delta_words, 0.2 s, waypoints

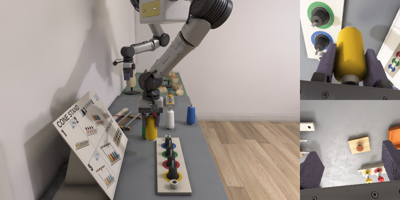R -152 286 1526, 0 100 0, 14 0 99, 94. L 0 345 836, 0 100 0, -100 0 5, 42. Base. Camera 497, 0 29 96, 100 1 0

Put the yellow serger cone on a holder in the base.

R right 0 tipaway 0 L right 21 up 17 near 43 ccw 8 close 4 B500500500
